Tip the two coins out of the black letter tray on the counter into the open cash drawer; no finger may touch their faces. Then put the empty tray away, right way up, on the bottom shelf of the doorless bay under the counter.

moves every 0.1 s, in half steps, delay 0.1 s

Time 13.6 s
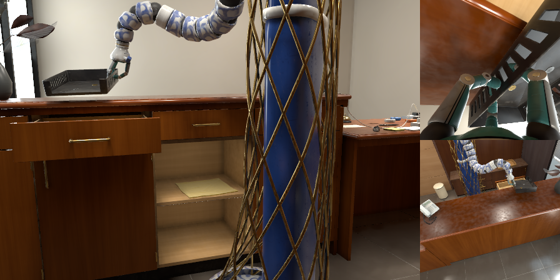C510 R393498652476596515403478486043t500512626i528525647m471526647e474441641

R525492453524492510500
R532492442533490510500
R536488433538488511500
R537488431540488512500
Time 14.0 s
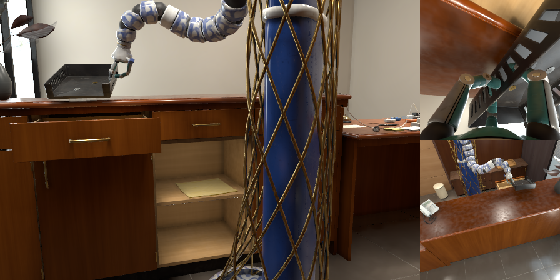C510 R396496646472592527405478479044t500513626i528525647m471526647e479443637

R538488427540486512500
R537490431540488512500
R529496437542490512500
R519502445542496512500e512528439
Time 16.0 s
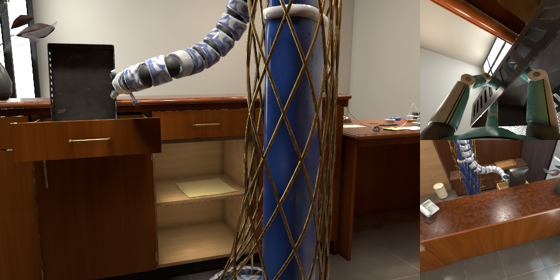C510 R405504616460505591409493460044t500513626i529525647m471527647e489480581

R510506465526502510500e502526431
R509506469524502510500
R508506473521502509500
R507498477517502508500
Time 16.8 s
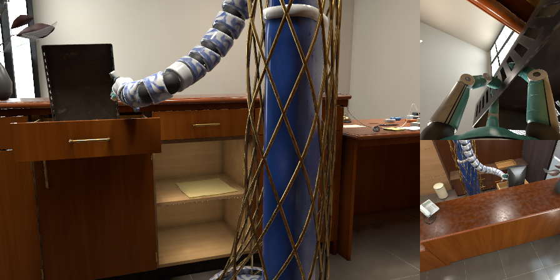C510 R408501608462483591408497461046t500513626i529525647m472530647e489485565

R504402491e527496508
R504402491e522494501
R504416493e520494494
R503434495e512496491
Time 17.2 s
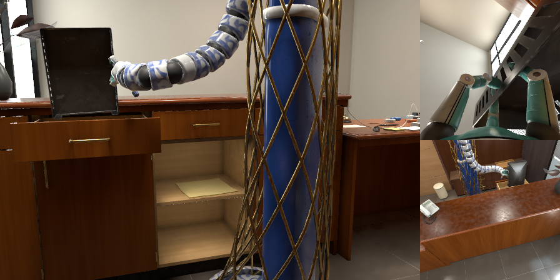C510 R408486606461485591408496461045t500513626i529525647m472530647e493484568

hold
R501480496
hold
hold
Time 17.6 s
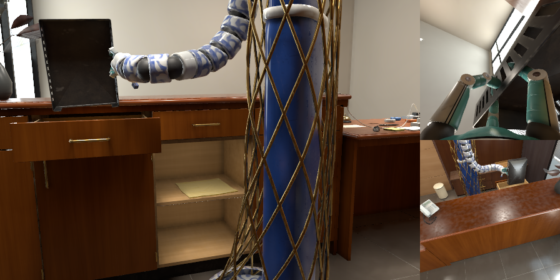C510 R408480606462484591408496461045t500512627i529524647m472530647e495484567

hold
R502498499
hold
hold
R502498499
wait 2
R505498497495496505500
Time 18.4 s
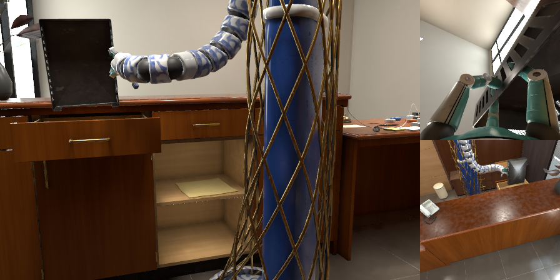C510 R408480606462483591408496461046t500513626i529525647m472530647e495484567

R509496496488492507500e528500502
R516496493477486511500e549500501
R522494493470482514500e567498495
R529494492465478517500e579496496
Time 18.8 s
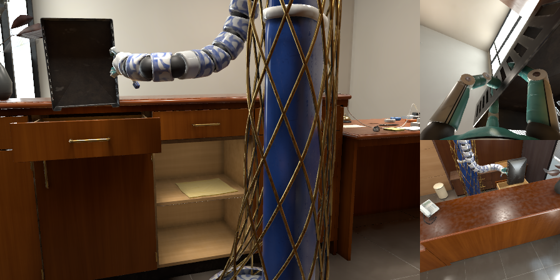C510 R409480605459488590410493458045t500512627i530524647m472530647e499484567

R536500496463478518500e587494504
R540506495461478518500
R543508494459478519500
R547516491459478519500
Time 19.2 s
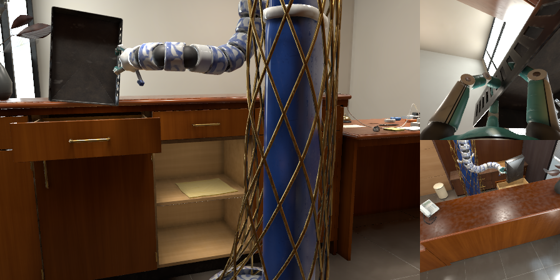C510 R414480604448504586416476450045t500513627i530524647m472530647e512483567

R550520489459480519500
R552524488457480519500
R557528487457482517500
R557530485457482517500
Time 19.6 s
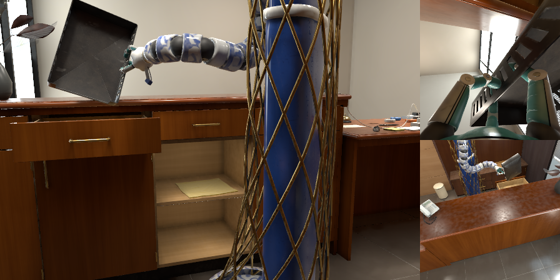C510 R422484603438519576425457449045t500513626i530525647m472528647e527480570

R561536486457482517500
R561540486457482517500
R565544484455482516500
R569552485456482514500e616472515
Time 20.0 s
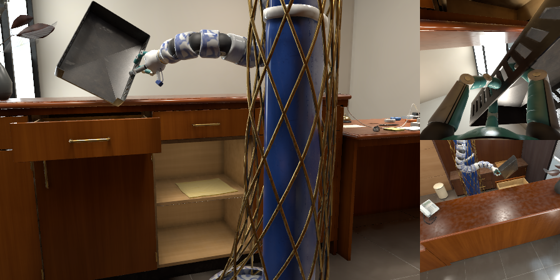C510 R432491600428532561435438456044t500513626i530525647m472527647e549476574

R574558482454482514500
R580564482454482512500
R585570479455482510500
R593576479454482506500
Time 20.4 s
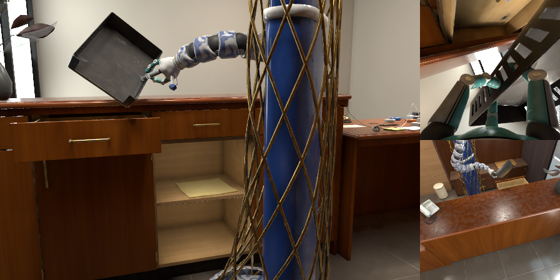C510 R443500597422541547442426467043t500512627i530525647m472526647e563472575

R600582478454482504500
R608584476454482502500
R613586473455484500500
R614586469455486498500
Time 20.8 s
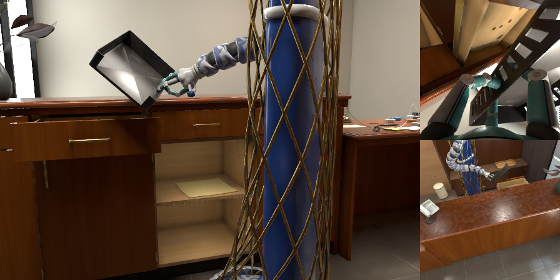C510 R458512594417549528445418481043t500512627i530525647m472526647e581467581

R613588467458486496500
R612588469460488495500
R610588468461488493500
R614588469461490491500
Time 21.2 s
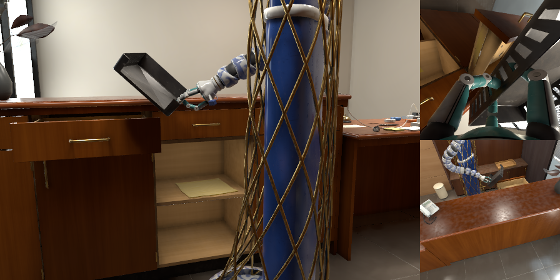C510 R476526588417555509445417497044t500513626i529525647m472526647e596465591

R614590471462490489500
R611584473462490489500
R614586477462490487500
R617584482461490483500
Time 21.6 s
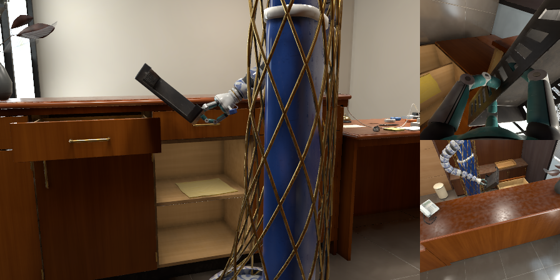C510 R494541583420560493440421512042t500511627i529525647m472525647e606464599

R616580486459490480500
R616580494460490476500
R610576503459492474500
R601574515462494470500
